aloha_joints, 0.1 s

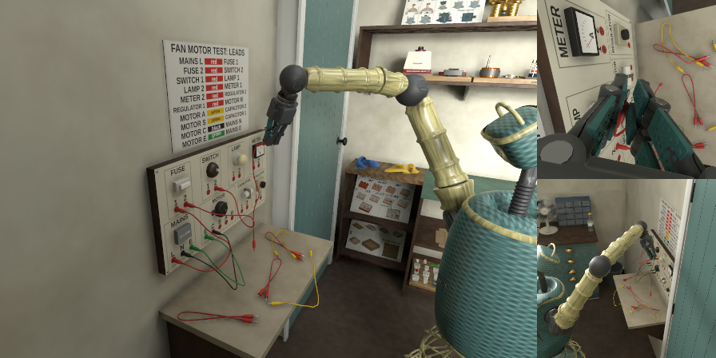R joints 156 18 39 80 -52 -84 -14, 788 -182 1244, 32 -28 -91, -66 62 -42, 11. Torso joints 420. Base. Camera 617 921 1500, 15 -93 -34, -99 -17 2
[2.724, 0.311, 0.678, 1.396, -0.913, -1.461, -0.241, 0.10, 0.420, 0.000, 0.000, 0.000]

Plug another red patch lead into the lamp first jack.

[2.724, 0.311, 0.678, 1.396, -0.913, -1.461, -0.241, 0.00, 0.420, 0.000, 0.000, 0.000]
